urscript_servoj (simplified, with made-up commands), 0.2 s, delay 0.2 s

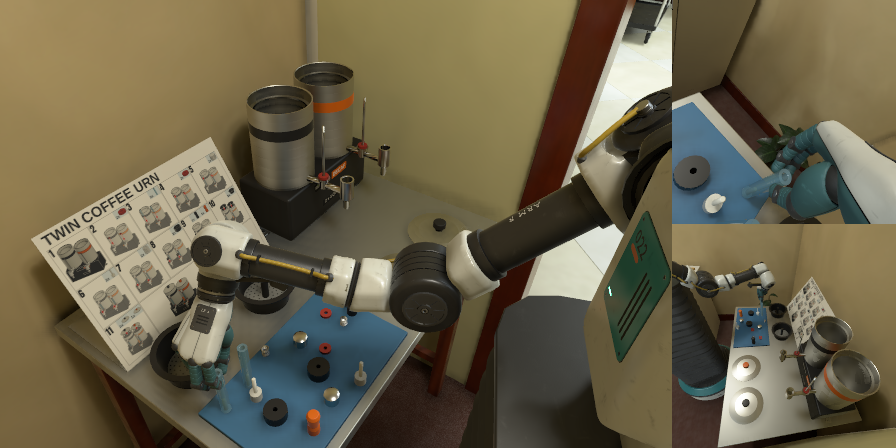R joints 39 -7 60 31 -92 -77, 550 -67 114, 0 0 -100, 9 100 0, 10, tips 15 35 124, 23 59 125, 7 60 125, -9 40 59, -21 39 54. Torso joints 450. Base. Camera 249 350 833, 18 -75 -64, -97 -24 1
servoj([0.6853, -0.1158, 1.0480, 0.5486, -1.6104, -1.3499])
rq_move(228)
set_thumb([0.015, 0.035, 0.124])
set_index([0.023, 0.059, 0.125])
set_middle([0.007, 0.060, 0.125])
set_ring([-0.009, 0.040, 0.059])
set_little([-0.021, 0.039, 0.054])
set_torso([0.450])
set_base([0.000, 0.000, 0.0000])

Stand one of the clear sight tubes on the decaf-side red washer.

servoj([0.6875, -0.1211, 1.1815, 0.5506, -1.7220, -1.2736])
rq_move(255)
set_thumb([0.015, 0.044, 0.122])
set_index([0.023, 0.055, 0.124])
set_middle([0.006, 0.056, 0.124])
set_ring([-0.010, 0.040, 0.057])
set_little([-0.021, 0.040, 0.052])
